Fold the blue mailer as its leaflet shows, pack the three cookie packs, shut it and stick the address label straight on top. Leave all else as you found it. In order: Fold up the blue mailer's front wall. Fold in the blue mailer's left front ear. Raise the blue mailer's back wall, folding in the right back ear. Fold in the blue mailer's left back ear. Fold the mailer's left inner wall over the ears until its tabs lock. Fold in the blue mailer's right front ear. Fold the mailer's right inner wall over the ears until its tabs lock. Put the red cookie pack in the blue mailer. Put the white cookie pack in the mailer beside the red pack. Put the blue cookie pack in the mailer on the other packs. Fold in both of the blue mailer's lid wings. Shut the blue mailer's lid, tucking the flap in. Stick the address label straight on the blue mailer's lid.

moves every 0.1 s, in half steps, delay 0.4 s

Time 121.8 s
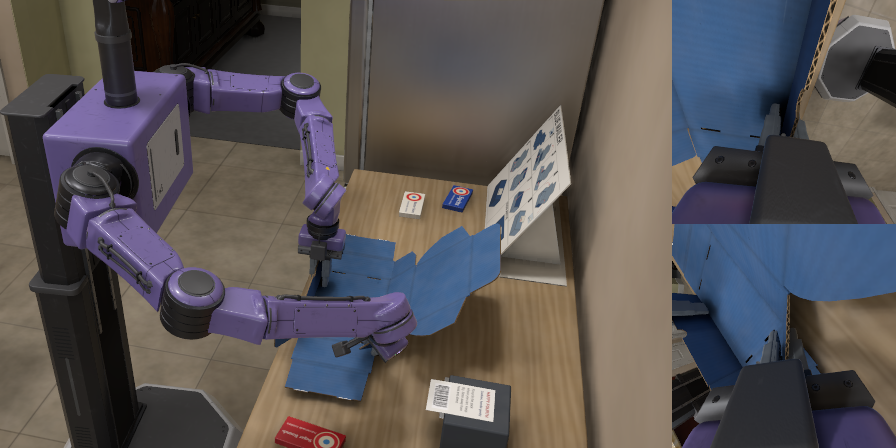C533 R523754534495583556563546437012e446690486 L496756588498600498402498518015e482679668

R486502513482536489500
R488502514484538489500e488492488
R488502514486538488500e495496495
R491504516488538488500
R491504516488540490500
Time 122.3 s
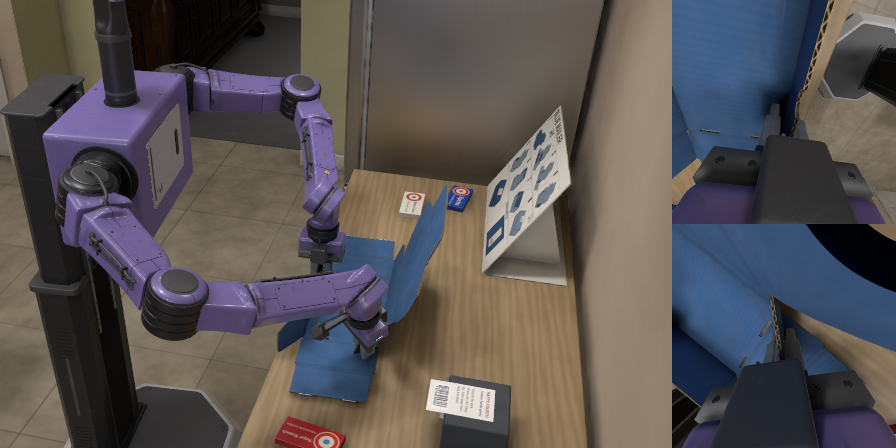C533 R520756534511594531556520419007e441685480 L497757588499600500402499518015e482679668

R493504516490540490500
R495504517490540490500
R495504517492540489500
R495504517494540487500e517506515
R497504517495540487500e517510517
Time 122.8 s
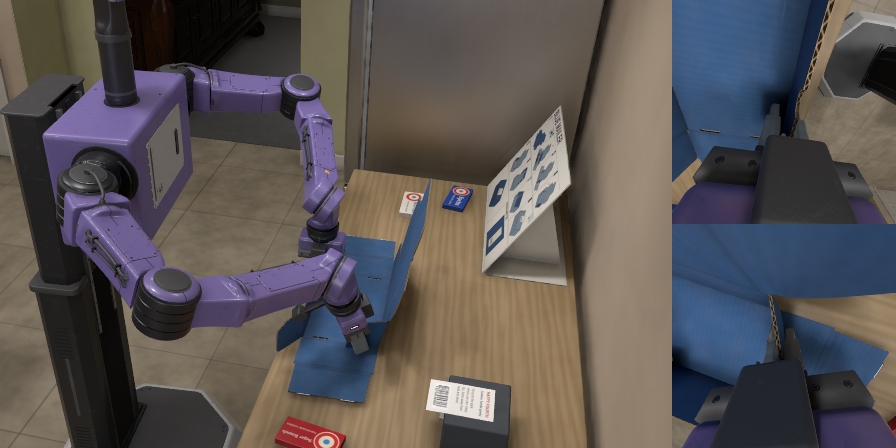C533 R518757537528595515527507404007e439683478 L497757588499600500402499518015e482679668

R497506517496538489500e520512521
R498510513499528492500
R498516509 L501498496
hold
hold
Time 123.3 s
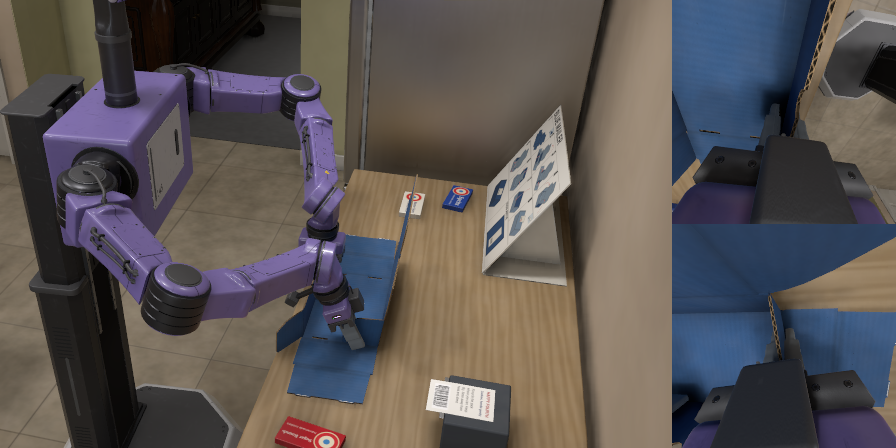C533 R517757540540592498494500400007e442683480 L497757589499600501402499518015e482679667

R499514506496502499500 L503496493498498500510
R499514506490502500500 L505488493498498500509
L508460497
L510428500500500500500e501464506
R498514502494500501500e508502509 L508402501e499450508
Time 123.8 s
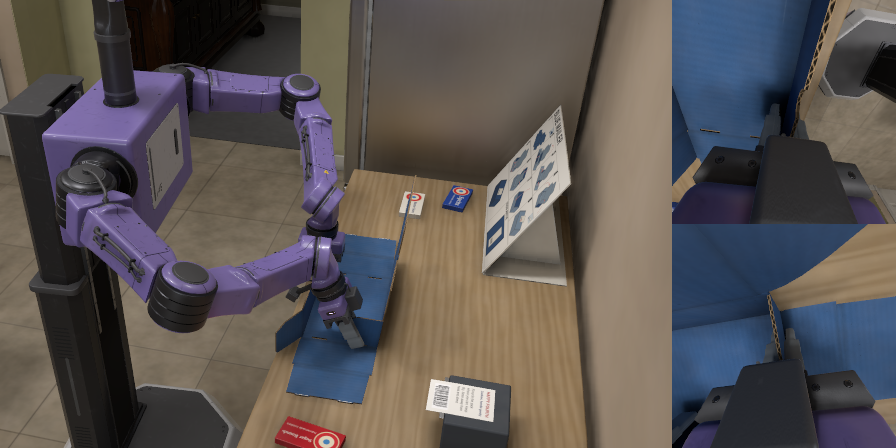C533 R517758541542590492482499402007e444684482 L497757589500600501402499518015e482679667

Re505506507 L510398500500498500500e497448507
L529430503499484496500
L548474507499470494500
L552536507499460496500
L545576510498458498500e503536493
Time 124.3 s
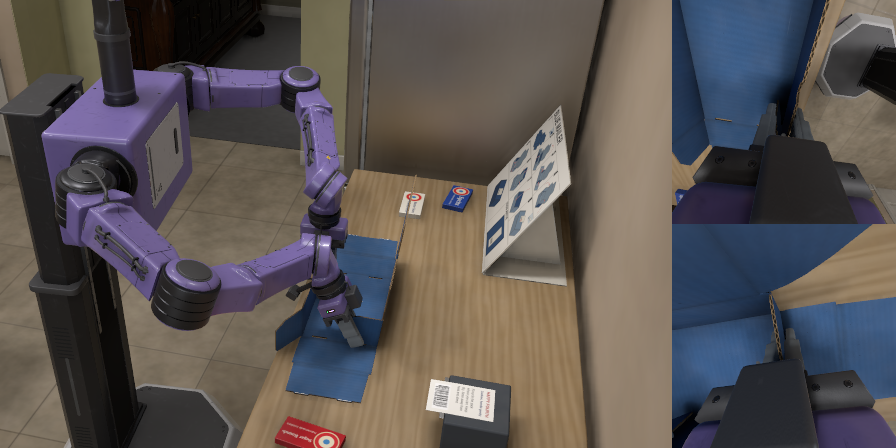C533 R517758542542590490482497402007e446683484 L498745588500600500402500518024e482673668

L532576543494458501500e494540532
L524550577490458502500e483528574
L524518575484460503500
L523498547481464506500
L527474515481472508500
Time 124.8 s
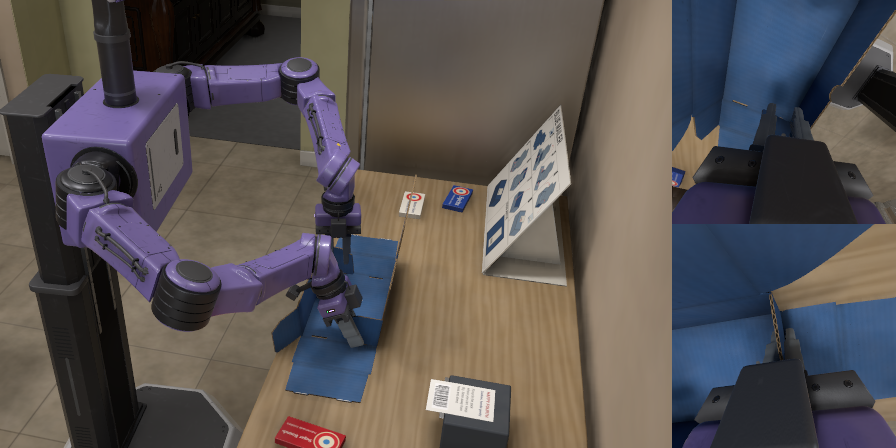C533 R517758542542590490482497402007e446684484 L507743589503600500400503495024e482670668

L530456499483480509500
R500514498 L529444493483484509500
L530446497481486510500e495494515
L535462524480482512500e486506533
L542480553476480515500e478514549
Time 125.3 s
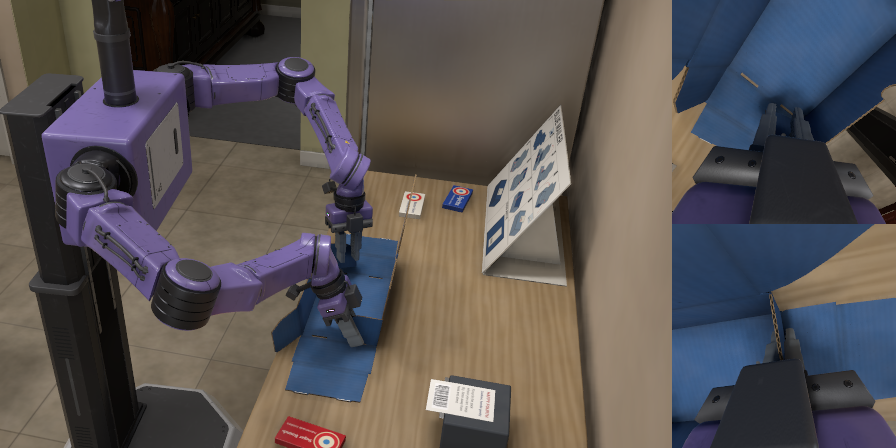C533 R517758542542590490482497402007e446684484 L513747601501599488407497464024e478674682

L548492571475476517500e473520554
L551496570473476517500
L561500558473476517500
L575506543475476517500
L580516524475476517500
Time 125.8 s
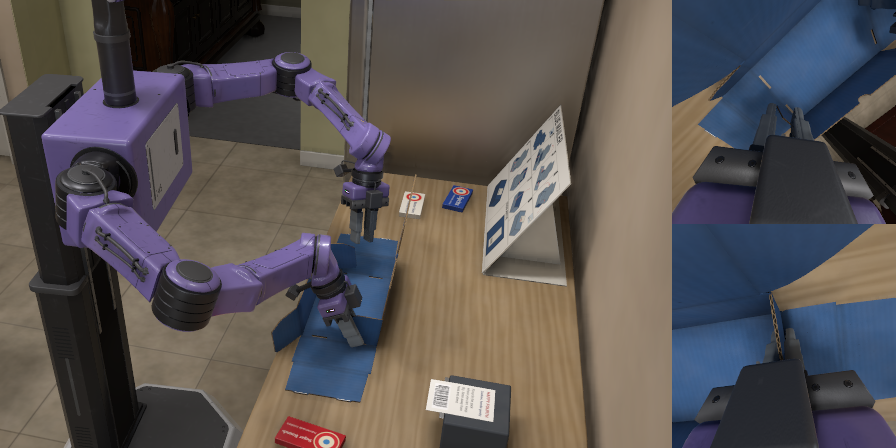C533 R517758542542590490482497402007e446684484 L520736604495596473414482453024e476673688

L580526506476478515500
L577542486482484511500
L571556469489490506500
L556572449
L536576442
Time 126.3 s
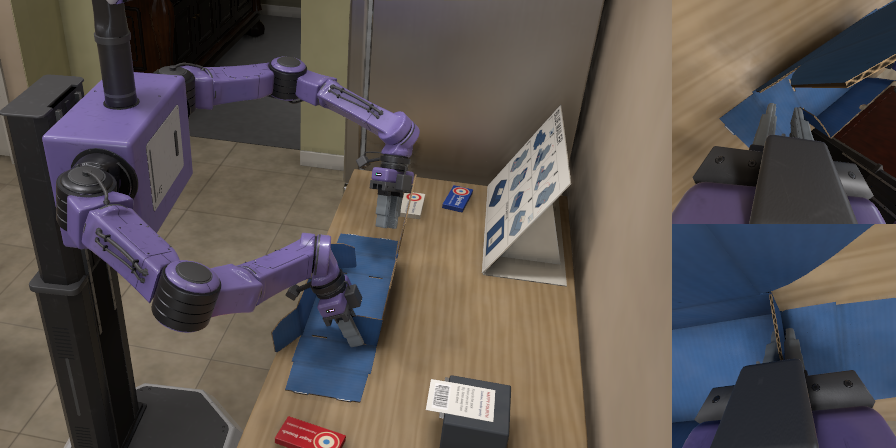C533 R517758542542590490482497402007e446684484 L535737617489586451428459444024e474678692

L504560467502498500500e502532457
L475532498502494500500e490516532
L447510522504490501500e478498589
L429502523507488503500
L420498507513486495500
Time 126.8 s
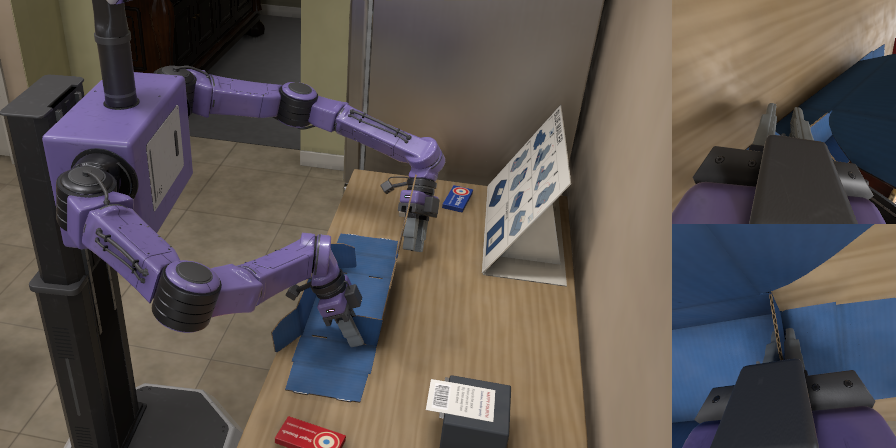C533 R517758542542590490482497402007e446684484 L550750610488581442435449443024e480687671

L418496485520486486500
L429496466523484482500e482458546
L443496456523484480500e498464513
L461498442523482480500
L477500431521480480500
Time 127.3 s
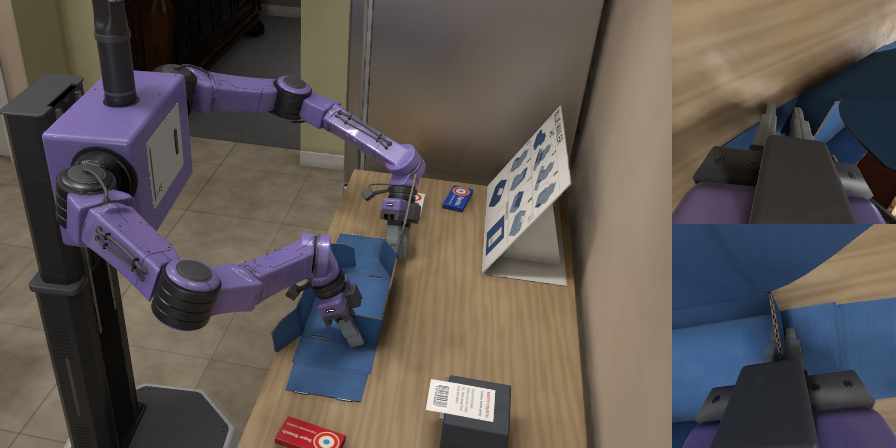C533 R517758542542590490482497402007e446684484 L538754611493584445440453435023e475686687

L500502425517478481500
L519504427513478483500
L528506442508484488500e525498434
L529504460503490493500e516508452
L522504478
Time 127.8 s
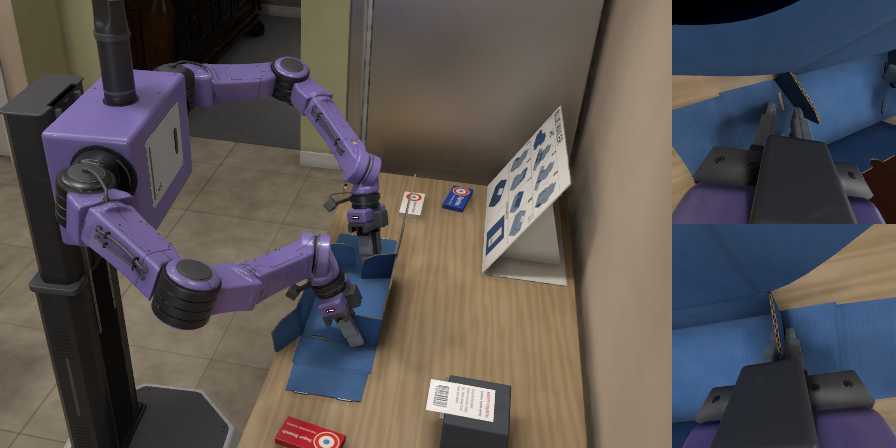C533 R517758542542590490482497402007e446684484 L526753601516591463445477420023e475677689

L511496492498498500500
L489466508494496509500
L470434526489492520500
R499512496500500500500 L462416548487490527500e473472574
R499508496504500499500 L467422561487490527500e466476580
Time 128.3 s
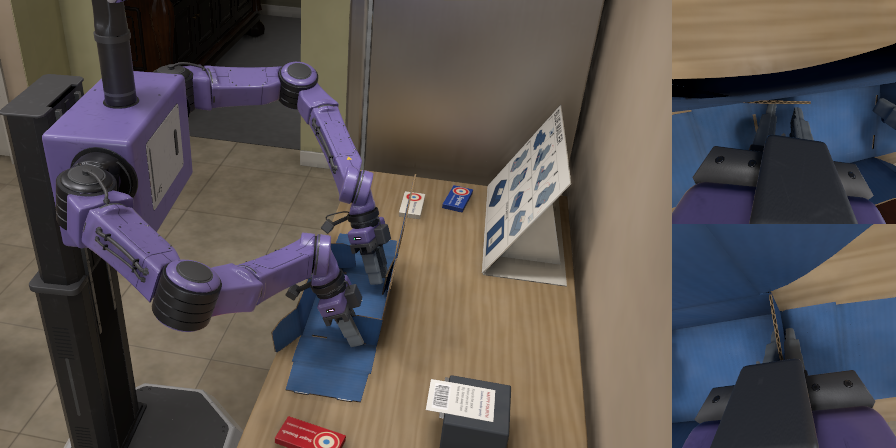C533 R517758542542590490482497402007e446684484 L530753588527592471454486412023e480675676

R499508496504500499500 L480450548489494520500
R499508496502502500500
hold
hold
hold
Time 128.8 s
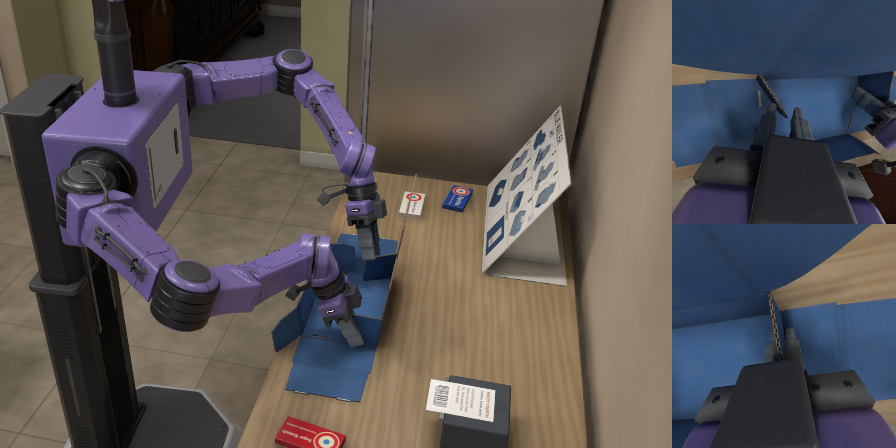C533 R517758542542590492483499402007e445684483 L524740596517592465462473411024e476670687

hold
hold
L503498540495498507476
L507496582490496514500
L508494610487496519500e453516574
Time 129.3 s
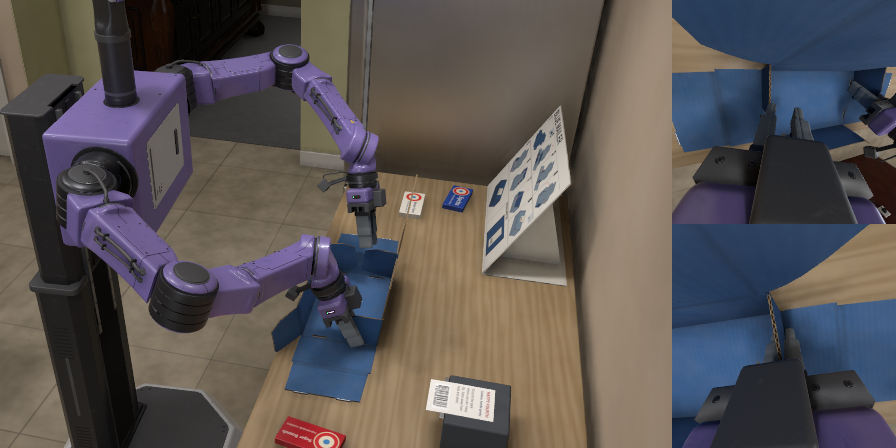C533 R517758542542590492483500401007e445684483 L523737599513592463464469412024e475669690

L507492613487496519500e450516568
R500508498506502499500 L506494611487496519500e452516560
R500508498514502497500 L508496608488496521500e456512549
R500510498520502496500 L509510604488496521500e468514534
R500510498522502496500 L512526599488496521500e476522523
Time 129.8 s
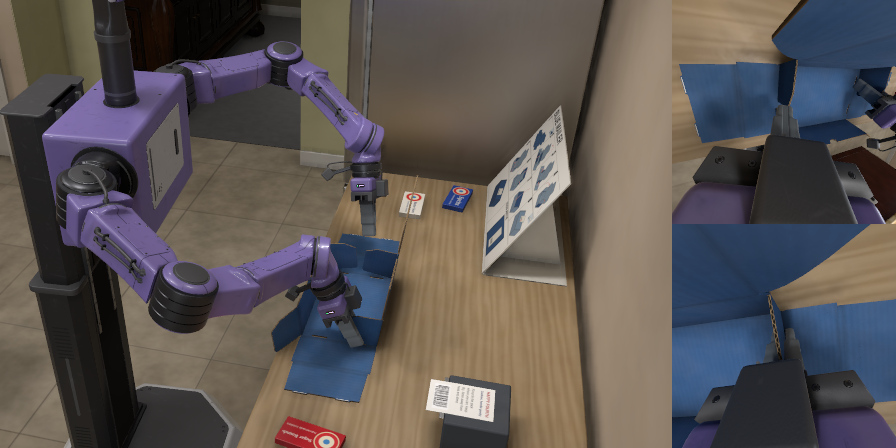C533 R517758542542590492483500402007e444684483 L524736611507591459468463413000e470670699

R500510498519502494500 L515546593488496521500
R500510498515502495500 L514562579487496519500
R500510498511502496500 L508572533492498512500
L497574484
L492568457
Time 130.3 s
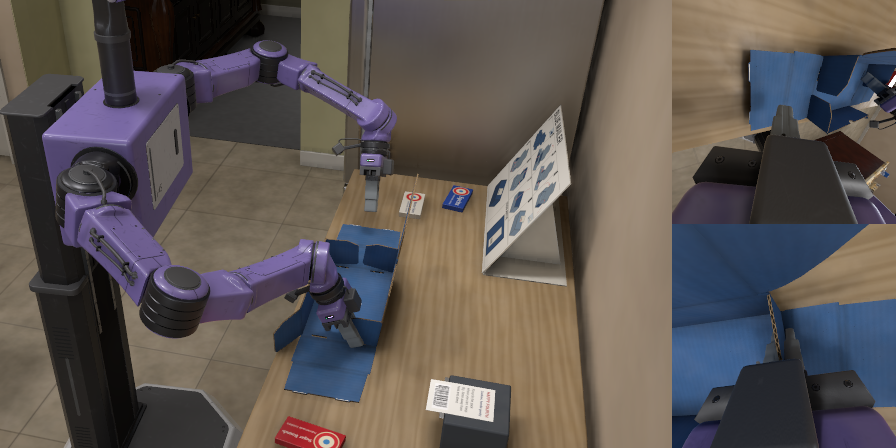C533 R517758542543590501483510402007e441685480 L526737636495586449478449417000e460674709

R500510498503502495500 L492554457
R500512500497502496500 L494510467
R500510500488502500500 L495464470
R500510500482502501500 L495430462e495480507
R500510500478502502500 L492426455e502476502
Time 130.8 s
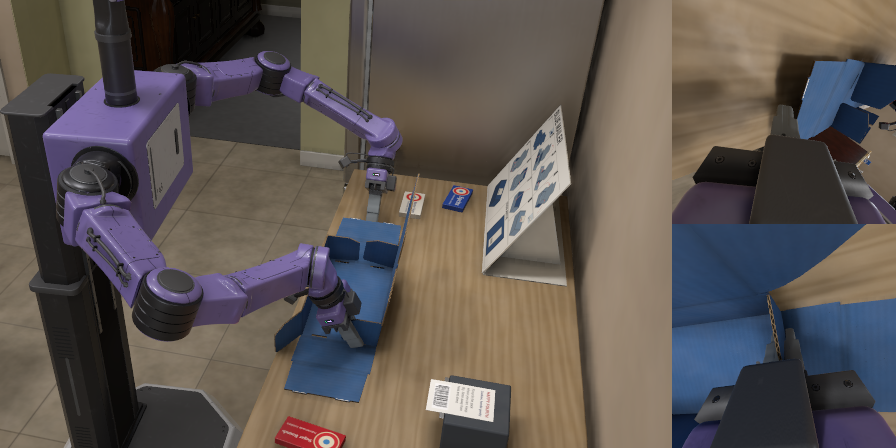C533 R517758541544590506483515403007e439684478 L527753642488582444484443420000e462681707

R500508500484500503500 L496446466e502486500
R500508500492500501500 Le502490500
hold
hold
L500498498
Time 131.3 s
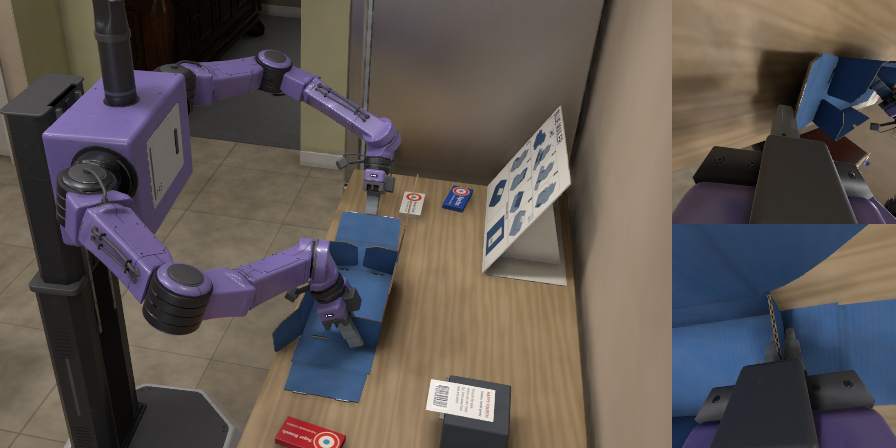C533 R517758542543590495482503402007e443684481 L525746634488582444484443419000e463678707

L500500498
hold
L500502500500500500540
L500500502500500500540
L501496504500500500536
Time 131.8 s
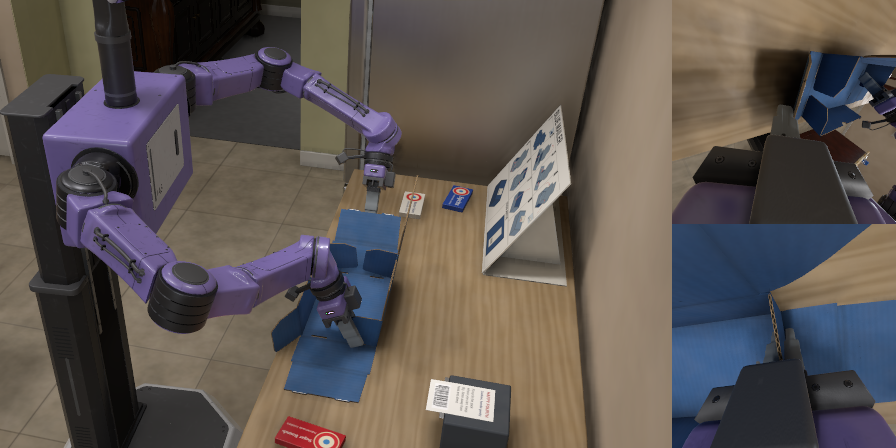C533 R517758542543590493483500402007e444684482 L525743632488582444484443419000e463677707

L499482484
L493462452
L488452425502500500500
L484456413506500499500e526478473
L484470413510500498500e532484464
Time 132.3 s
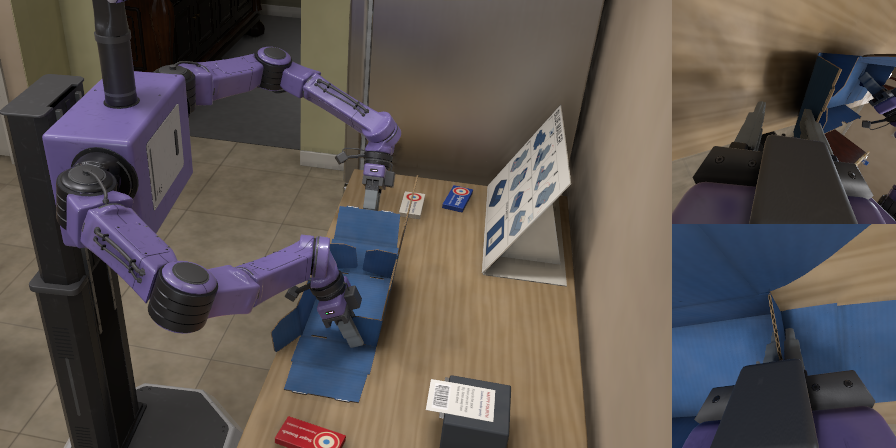C533 R517758542543590492483500402007e444684482 L525743633488582444484443419053e463677707

L485482417514500497500
L486496425518500497500
L488512433524500496500
L490526447531500494500
L493538463537500493500e534480433
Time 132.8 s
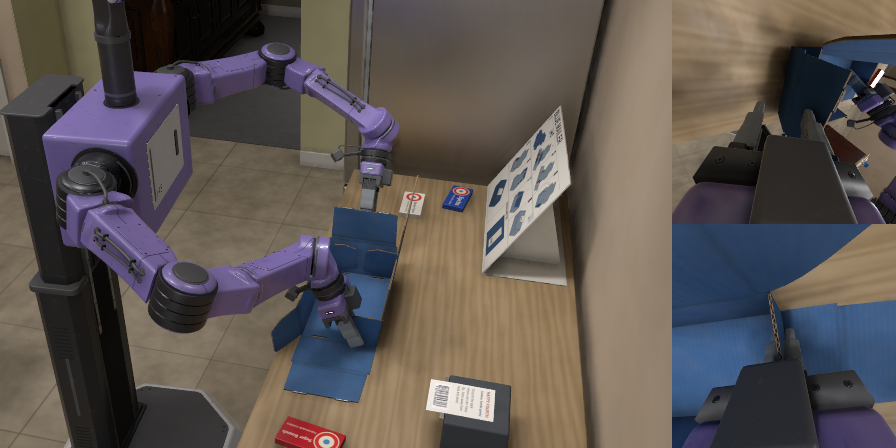C533 R517758542543590492483500402007e444684482 L522734617489584447483446417053e467672702

L498544480541500488500
L502548489539500483500
L508546499536500475500
L513542502529498468500
L514548499522496463500e508494468
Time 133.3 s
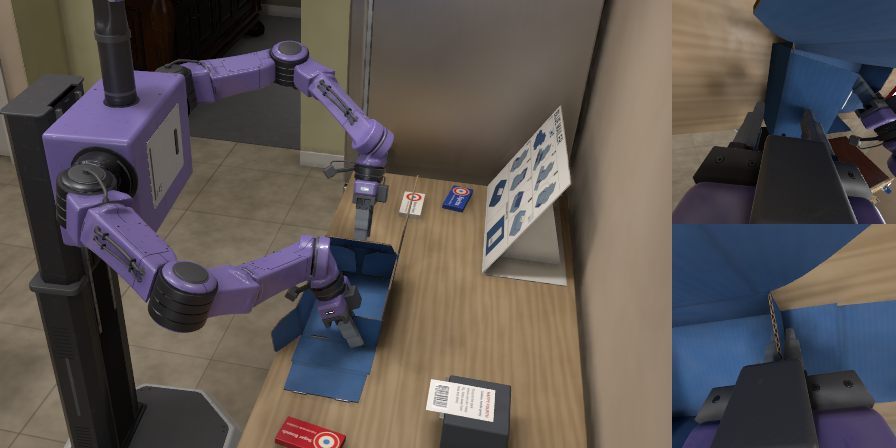C533 R517758542543590492483500402007e444684483 L519736603493594466482466408054e476666688

L513560495517496462500e510506466
L514554499517496462500
L520536507517494460500
L523518512515492459500
L525510514515490459500
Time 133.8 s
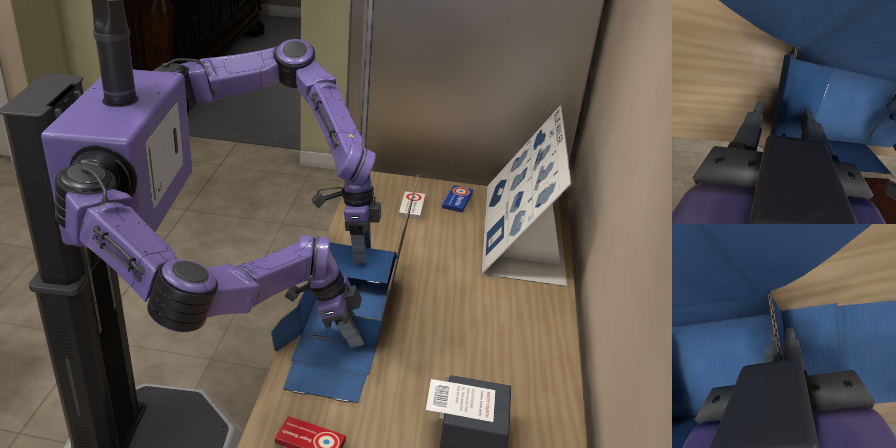C533 R517758542543590492483500402007e445684483 L520746601514599492480495402054e480662676

L521506512511492470500
hold
hold
hold
hold
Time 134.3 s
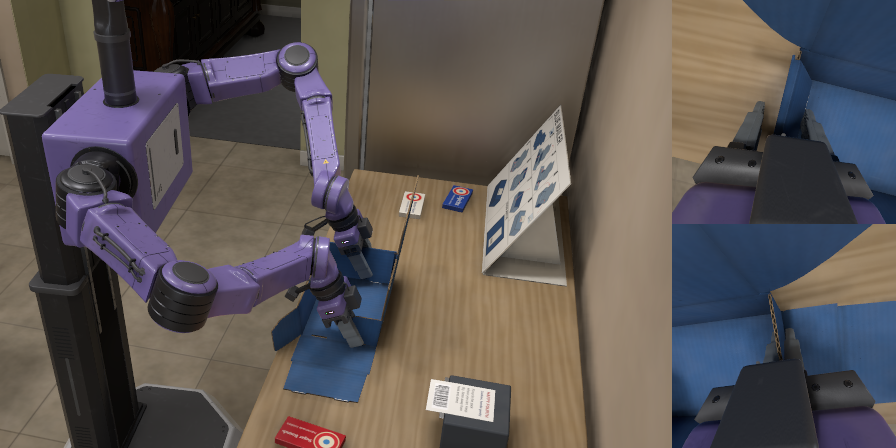C533 R517758542543590492482500402007e444684483 L524754602545589505487513402054e481661668

L502502502502500498464
hold
hold
L503502504
hold
